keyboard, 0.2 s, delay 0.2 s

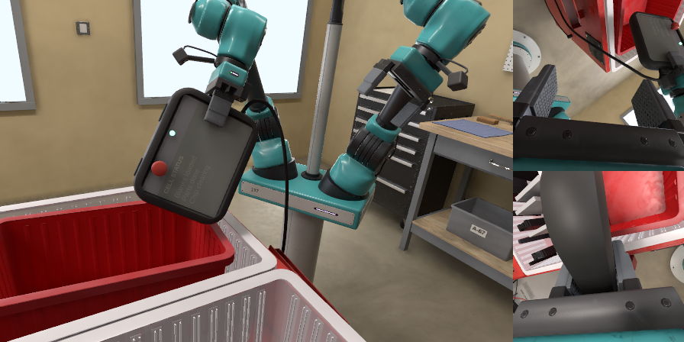R -72 186 701, -26 86 -43, -32 34 88, 34. L 258 130 699, -57 82 -8, -81 -57 -12, 94. Camera 618, 3 38 92, 100 -8 0

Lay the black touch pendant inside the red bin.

R> a23 f11 s13 k7 e12 l1 x34
